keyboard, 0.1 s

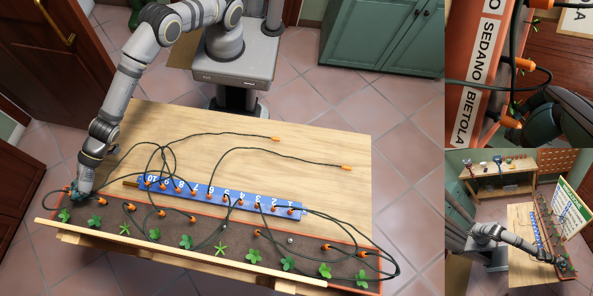R -465 763 215, -79 57 -21, 22 -4 -97, 6, tips 12 26 104, 13 53 105, 6 36 59. Base. Camera 892, -4 91 42, 100 4 0

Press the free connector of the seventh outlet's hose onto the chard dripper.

> z8
